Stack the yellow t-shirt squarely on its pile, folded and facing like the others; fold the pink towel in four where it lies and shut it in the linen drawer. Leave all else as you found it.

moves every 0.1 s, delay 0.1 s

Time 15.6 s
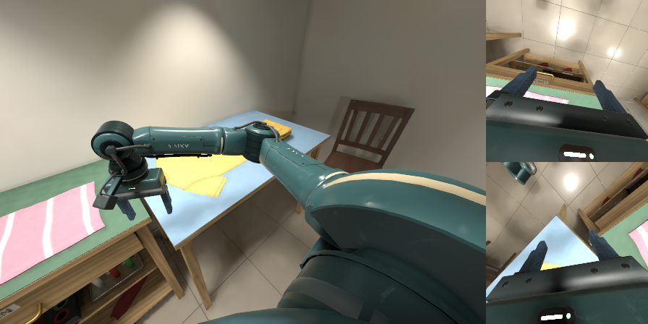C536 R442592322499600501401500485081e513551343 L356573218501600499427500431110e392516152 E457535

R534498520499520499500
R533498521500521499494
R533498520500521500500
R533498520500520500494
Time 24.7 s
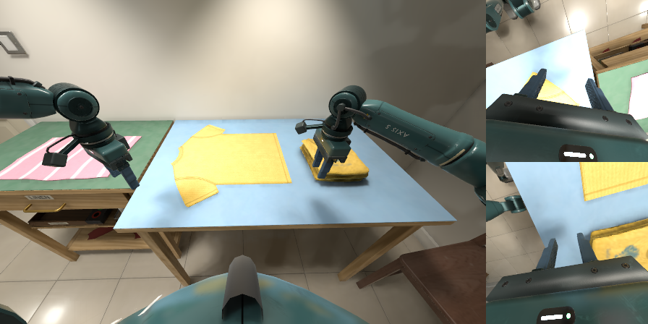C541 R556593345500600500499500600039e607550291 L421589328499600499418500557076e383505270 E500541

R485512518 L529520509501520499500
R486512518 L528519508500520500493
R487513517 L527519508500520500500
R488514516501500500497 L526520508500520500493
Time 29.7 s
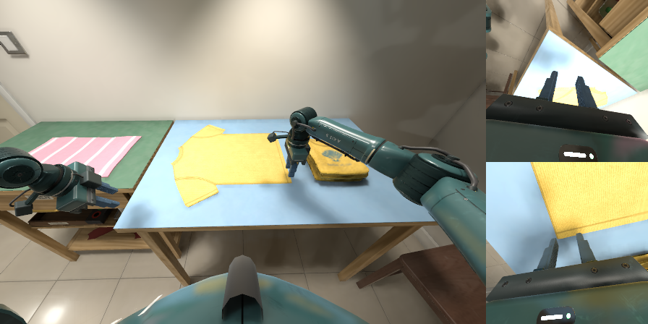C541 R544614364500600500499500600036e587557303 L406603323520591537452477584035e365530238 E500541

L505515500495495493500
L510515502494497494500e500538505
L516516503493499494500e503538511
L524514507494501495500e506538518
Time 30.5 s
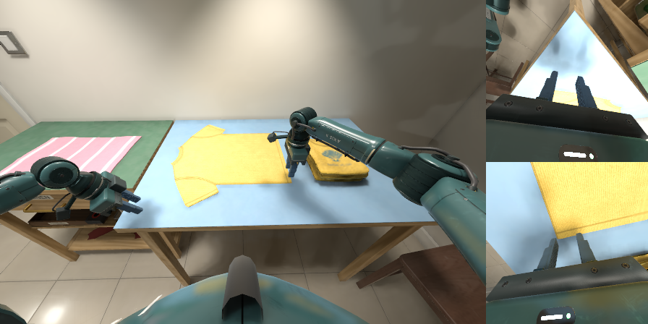C542 R544613364500600500498500600036e587557303 L421614326535592520451499587035e369559250 E500541

L536502509495511502500e516513537
L534499509496511504500e517509537
L532497509497512505500e518504537
L529495509497512507500e519500537
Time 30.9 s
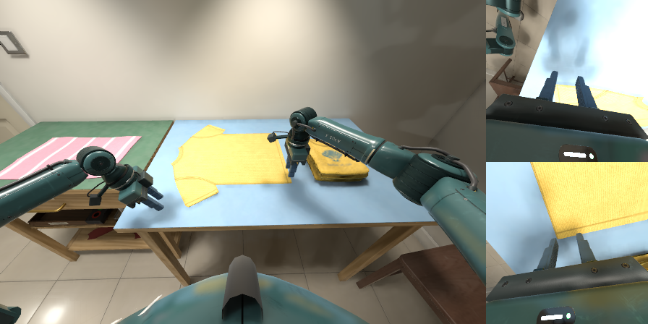C542 R544614364500600500498500600036e587557302 L436615330533594508465504594035e376563265 E500541

L527493508498512508500e519496535
L523491507499510509500e518493531
L519490507499510509500e518490529
L515490508499509509500e517489526
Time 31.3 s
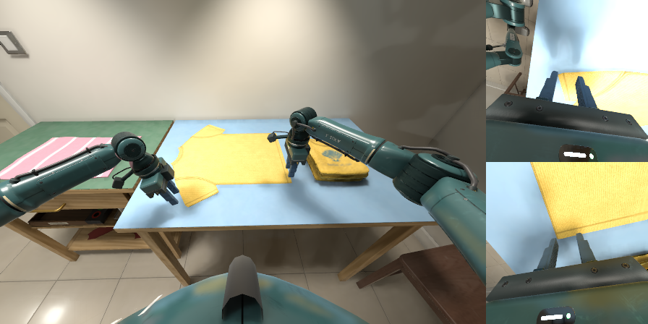C542 R544614364500600500498500600036e587557303 L447612333523597501481504598035e384561279 E500541

L512490507500508509500e516487523
L510490506501507509500e514486520
L508490505501506508500e513487517
L506492505501505507500e512490514
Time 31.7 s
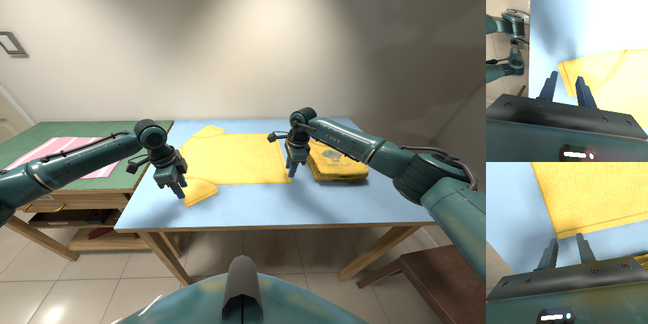C542 R544614364500600500498500600036e587557302 L451609336511599499491502600035e389556286 E500541

L504493504501504506500e510491511
L503494504501503505500e508491509
L502496503500502504500
L501497502500501502500
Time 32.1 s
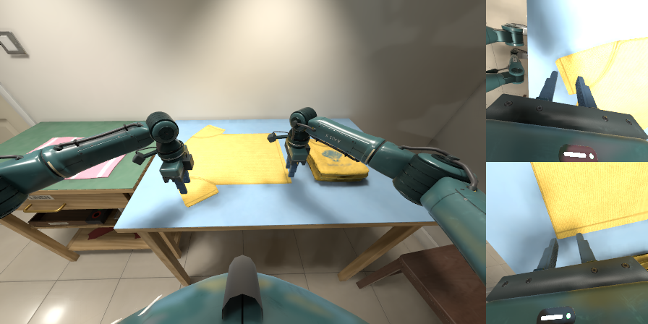C541 R544614364500600500498500600036e587557302 L453606338502600500497500600035e393552291 E500541

hold
hold
hold
R499504501 L501507499
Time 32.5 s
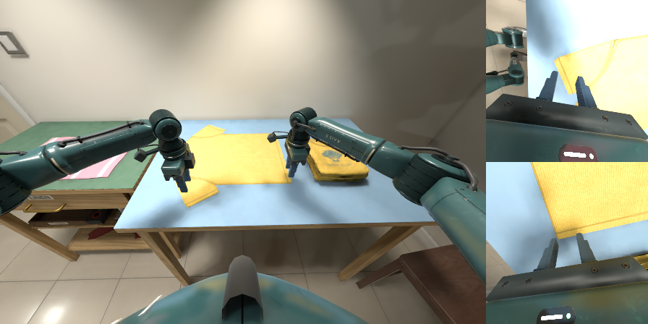C542 R544614364500600500498500600036e587557302 L453605338500600500498500600035e394552292 E500541

R498508501 L501515499
R498511501 L502522499
R498512501 L502524499
R497512502 L502525499501500501500
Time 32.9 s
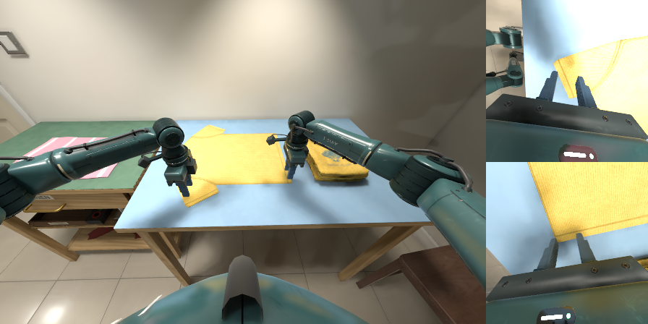C542 R543617365500600500499500600036e586558303 L454611338500600500498500600035e394554292 E500541

R497512502 L501524499
R497511501 L501522499
R498509500 L501518499
R499506500 L501511500
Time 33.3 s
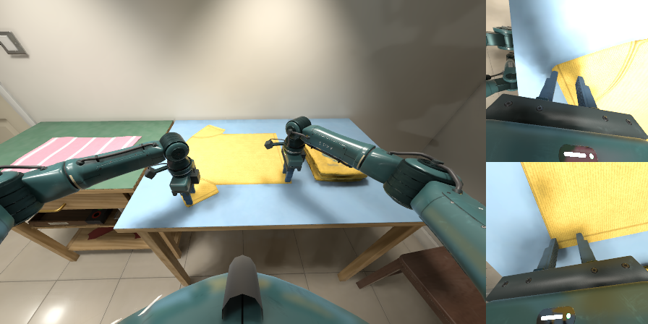C542 R542622365500600500498500600036e584560303 L454621338499600500498500600035e395558291 E500541

hold
hold
L500501500
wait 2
L500502500
R500503500 L500503500
hold
L500503500
hold
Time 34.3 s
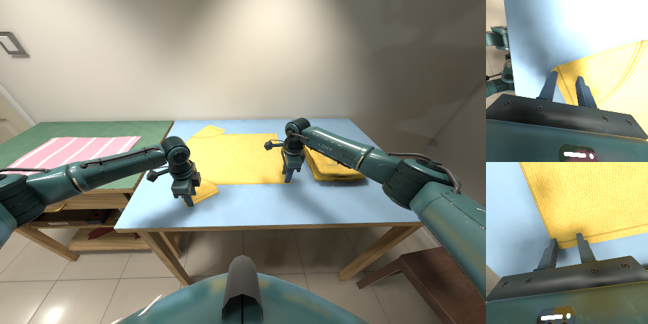C541 R542623366500600501499499600036e583561303 L455623338500600500498499600035e396560292 E500541

R500504500 L500504500
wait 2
L500503500
R500503500
R500503500499499500495 L500504500500501500496
hold
L500503500
R500504500
R500504500500500500496 L500503501500500500495
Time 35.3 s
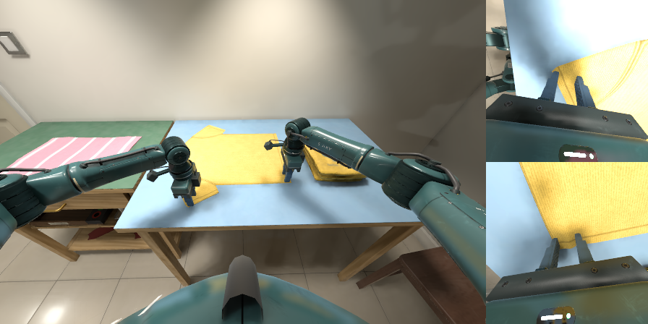C541 R542622366500600500498500600031e583561303 L455623338500600500499500600032e396560291 E500541

hold
R500504499499500500496 L500503501500500500496
hold
R500504499499500500495 L500504500500500500495
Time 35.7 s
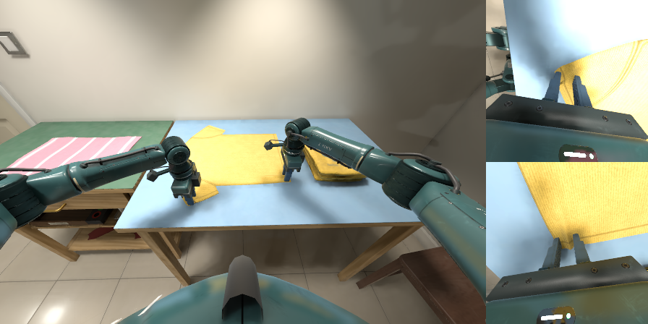C541 R542622366500600501498499600024e583561303 L455623338500600500499500600023e396560292 E500541

hold
R500504499499500500496 L499503500500500500496
hold
R500504499499500500495 L499504500500500500496
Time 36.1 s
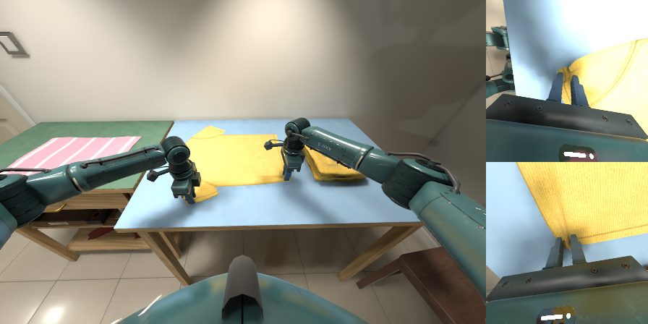C541 R542622366500600500498500600016e583561303 L455623338500600500499500600015e396560291 E500541

hold
R500504499499500500496 L500503500500499501495
hold
L500504501
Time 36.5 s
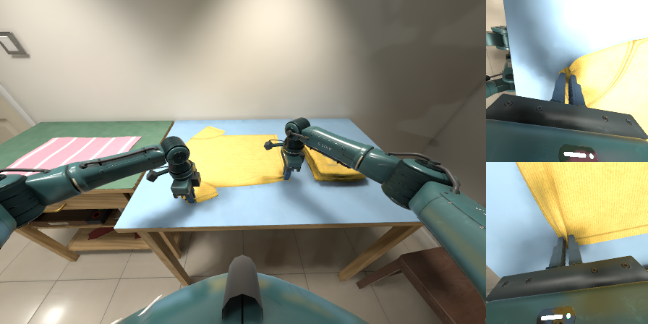C541 R542622366500600500498500600006e583561303 L455623338500600501498499600005e396560291 E500541

hold
hold
hold
L500503500
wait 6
L500504500
hold
hold
hold
hold
hold
L500503500
hold
hold
hold
L500504501
hold
hold
L499503500
hold
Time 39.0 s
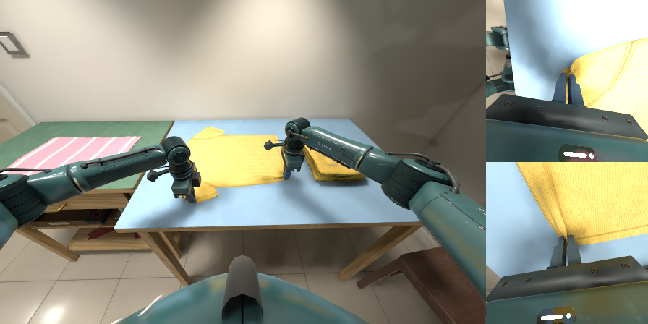C541 R542622366500600500498500600006e583561303 L455623338500600501498499600005e396560291 E500541

L500504500500500500495
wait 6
L499503500
hold
hold
L500504500
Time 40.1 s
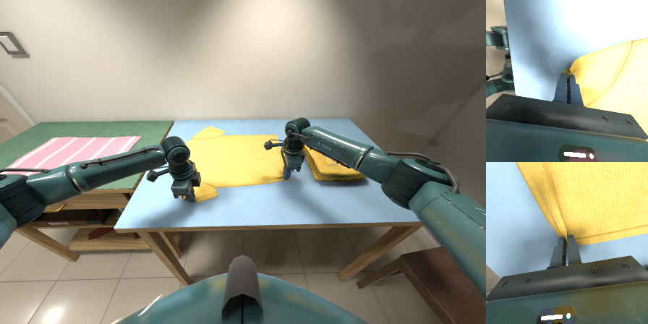C541 R542622366500600500498500600006e583561303 L455623338500600501498499600003e396560291 E500541

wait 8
L499503500
hold
hold
L500504500
hold
hold
hold
hold
hold
hold
hold
L500502500
R501502499 L500501500
R501501499 L500499500499501500500
R501499498 L500497499
R501498498500501500495 L500497499
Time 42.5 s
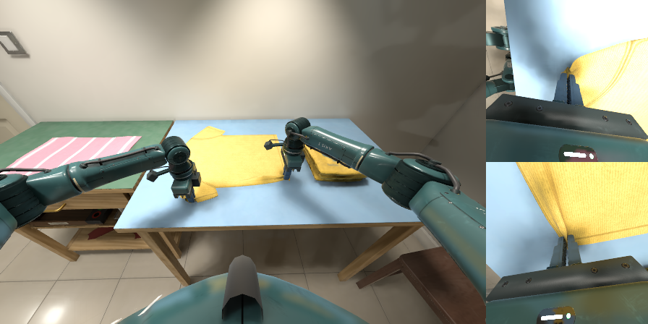C541 R542622365500600500498500600006e583561303 L455622337500600500499500600003e396560291 E500541

R500497498 L500497498
R500498498500500500500 L500497498
R500499498 L500498498
R500499496 L500499497
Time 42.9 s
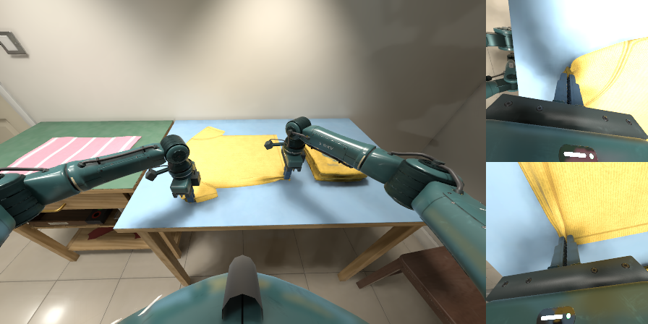C542 R542621365500600500498500600004e584560303 L455621337500600500499500600003e396559291 E500541

R500500494 L500500495
R501500492 L500500492
R500500491 L500500490
R500499489 L500500489
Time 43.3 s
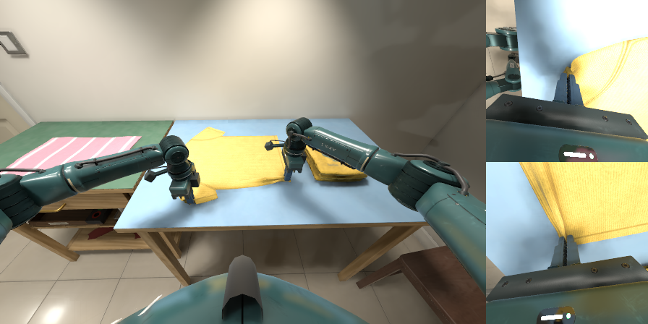C542 R542621362500600500498500600004e587561301 L455621334500600500499500600003e394559290 E500541

R500500487 L500500487
R501500485 L500500485
R501500483 L500500483
R500500482 L500500482
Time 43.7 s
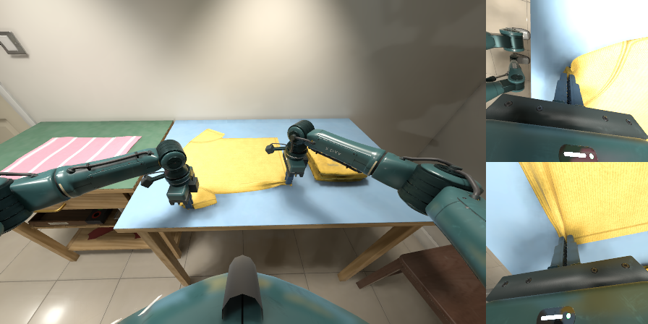C542 R542621357500600500498500600004e590561299 L455621329500600500499500600003e392559288 E500541

R500500480 L500501480499500500500
R501500479 L500501479
R501500478 L501500478
R501501477 L500500477
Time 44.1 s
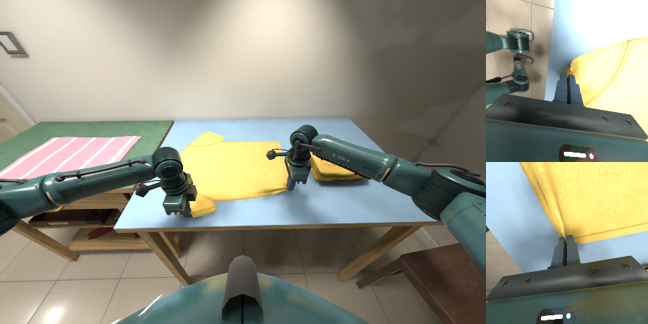C542 R542621349500600500498500600004e596562296 L455621321500600500499500600003e389560285 E500541

R500501477 L500500477
R500500477 L500501477
R501500478 L501500478
R501500478 L501500478
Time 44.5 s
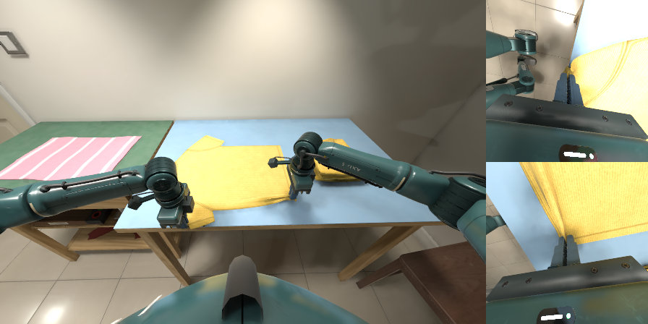C542 R542621340500600500498500600004e601563292 L455621312500600500499500600003e386560282 E500541

R500500478 L500500478
R500500480 L500501480
R500501482 L500501483
R501501489 L500500489
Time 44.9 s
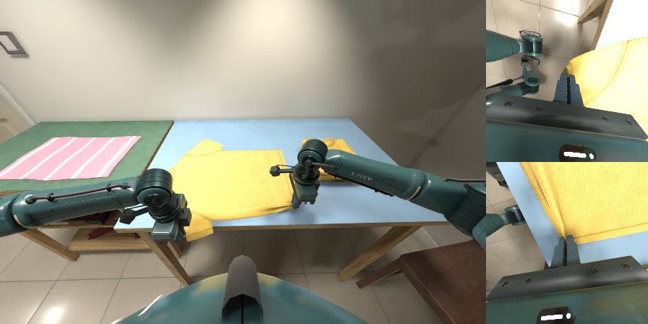C541 R542621330500600500498500600004e606563288 L455621302500600499499501600003e384561279 E500541

hold
R500500500
hold
hold
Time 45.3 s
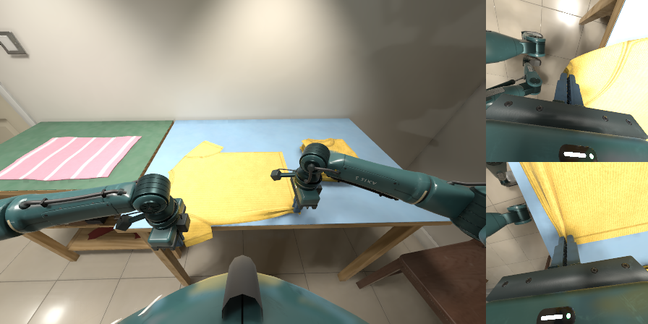C542 R543621328500600500498500600004e606563288 L455621300500600499499501600003e384561278 E500541

R500498500500500499500 L501494501501500500500
R500496500 L501488501
R500494500 L500483502e498490503
R500494501 L499481503500499500500e498489503
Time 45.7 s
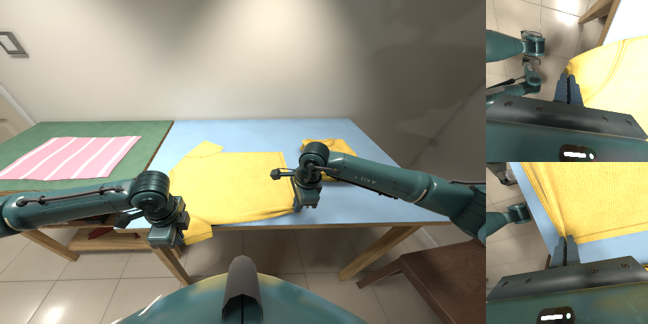C542 R543620328500600500498500600004e606563288 L456617300500600500499500600003e384560279 E500541

R500493502 L500478506e499490504
R500493503 L500477509500500500500e501490505
R500493504 L500476513
R500493505 L500476515
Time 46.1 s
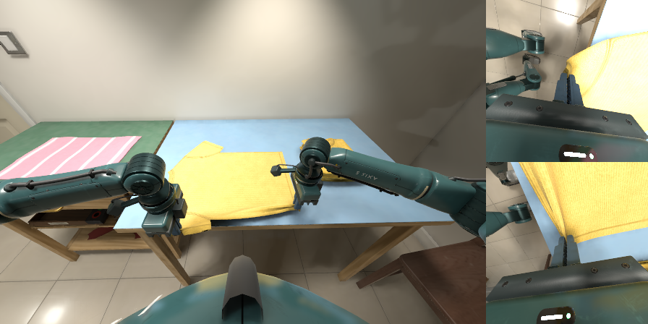C541 R543617329500600500498500600004e606561289 L455607304500600500498500600003e384555281 E500541

R500493506 L500477518
R500493507 L500479520
R500494507 L499480523
R499494508 L499482525
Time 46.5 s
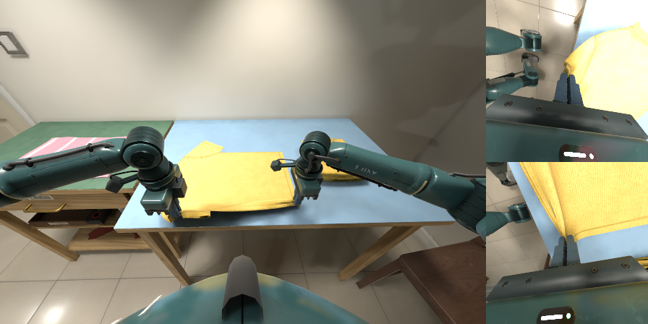C542 R543614331500600500498500600004e605560290 L455599311500600500498500600003e385552283 E500541

R500495509499500500500 L500484527499500500500
R500496509497500500500 L500486528497500500500
R500497509495500500500 L500488529495500500500
R500497510493500500500 L499491531493500500500
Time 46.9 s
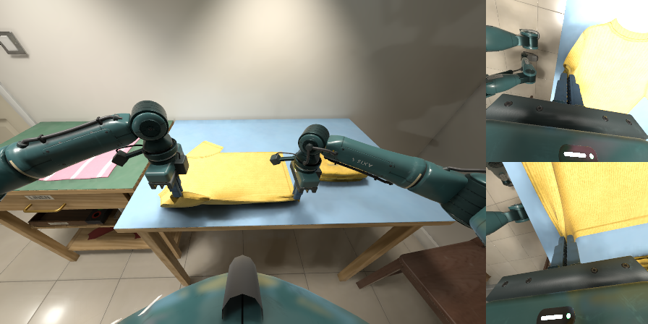C541 R542612335500600496498504600004e602559293 L455592324500600496498504600003e390549290 E500541

R500497510491500500500 L499494532491500500500
R499498510489500500500 L500496531490500500500e520489517
R499499510488500500500 L500499531489500500500e523484518
R500500510488500499500 L499500531489500500500e527489518
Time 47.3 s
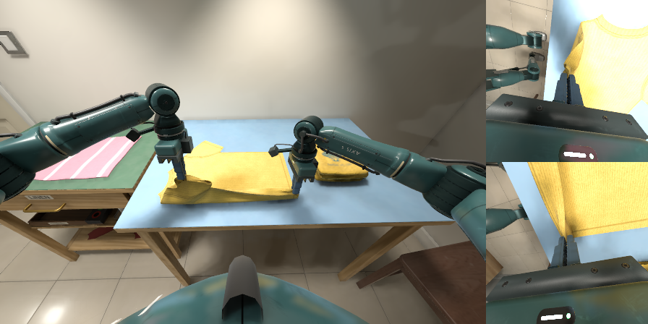C542 R542611340500598480498520598004e596558297 L455590337500598481498519598003e400544297 E500541

R500500509489500499500 L499503528489500500500e530491518
R499501507489500500500e480495512 L500505526489500500500e533492517
R500502507490500500500e481494511 L500506524490500500500e534495516
R500501507491500500500e481493510 L500506521491499500500
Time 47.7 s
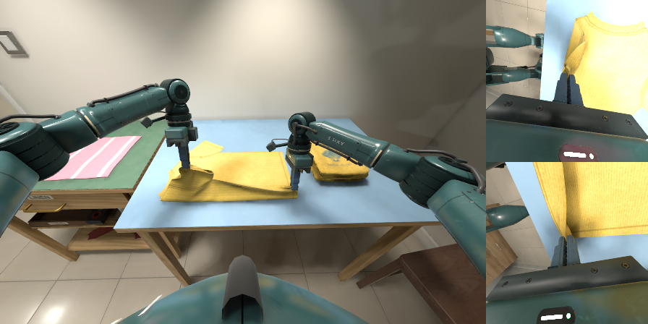C542 R542611343501594467498533594003e589558301 L455591347501594467499533594003e409542303 E500541

R500501505492500500500e484495507 L499505516493499500500
R500501503494500500500e487496506 L499505511495500500500
R500501502 L499503506
R500500501 L500501502499500500500
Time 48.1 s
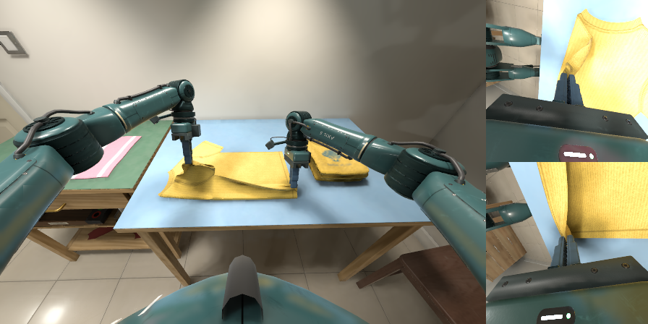C542 R542612344501590457499543590003e582555305 L454594353501591458498542591003e422542307 E500541

hold
hold
R500500500
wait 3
R500500499 L500500498 B501500500
R500500497 L500500497 B503500500
